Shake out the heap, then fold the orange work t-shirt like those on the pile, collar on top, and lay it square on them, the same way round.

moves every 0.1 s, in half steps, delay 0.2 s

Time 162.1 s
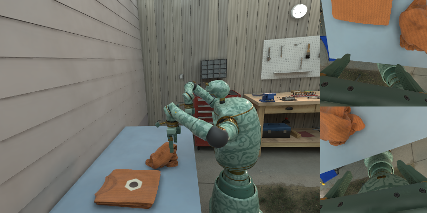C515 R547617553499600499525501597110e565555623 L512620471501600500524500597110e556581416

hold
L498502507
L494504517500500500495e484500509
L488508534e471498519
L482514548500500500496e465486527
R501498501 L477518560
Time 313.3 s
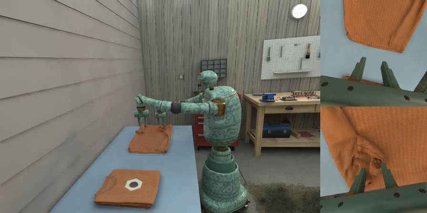C515 R490665682500600500401500513036e555619709 L456622567500600500599500487038e523580541

R501532499
R501522501
R501510501
hold
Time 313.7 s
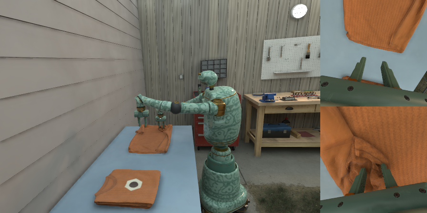C515 R490674681500600500401500513036e557624707 L456622567500600500599500487038e523580541

hold
hold
R500500500500500500490
R500500500500500500490
R501498499500500500490
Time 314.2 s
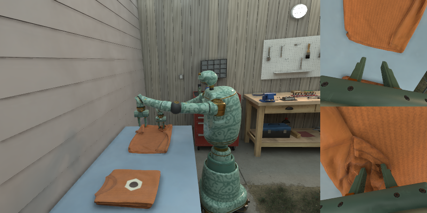C515 R490675681500600500401500513035e557624707 L456622567500600500599500487038e523580541

R501498499500500500490
R501498501500500500492
R501498501500500500492
R500498500500500500495
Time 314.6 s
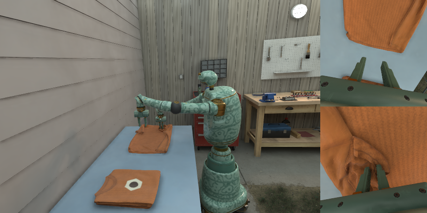C515 R490675681500600500401500513011e557624707 L456622567500600500599500487038e523580541

R501500499
hold
hold
hold
hold
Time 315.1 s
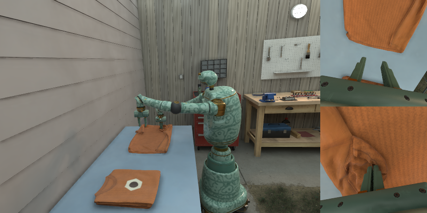C515 R490675681500600500401500513003e557624707 L456622567500600500599500487038e523580541

R500490500
R499482501
R494476503
R490472504
R484474504
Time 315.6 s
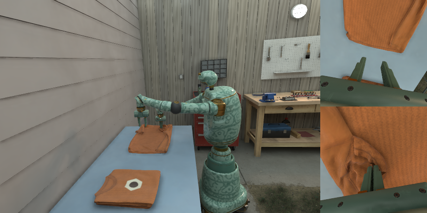C515 R490673681500600500401500513003e557624707 L456622567500600500599500487038e523580541

R480482505
R471488508
R466492510500500503500
R461494514
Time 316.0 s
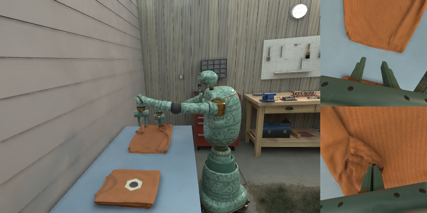C515 R486668682501600500401501513003e554620706 L456622567500600500599500487038e523580541

R461496514
R464500512
R469508510
R473514509
